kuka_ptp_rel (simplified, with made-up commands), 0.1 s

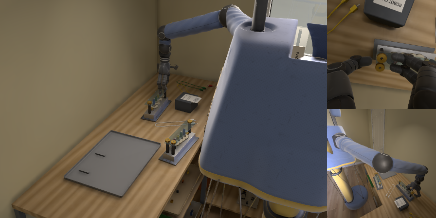R joints 84 71 -107 69 -68 6 -7, 683 -830 122, 0 0 -100, -11 99 0, 44, tips 0 -34 159, 15 32 160, -15 32 160. Torso joints 850. Base. Camera -69 1045 1127, 32 -80 -50, -93 -38 1

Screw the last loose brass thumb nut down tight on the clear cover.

PTP_REL {A1 -0.31, A2 0.69, A3 0.75, A4 0.55, A5 0.33, A6 0.22, A7 2.56}
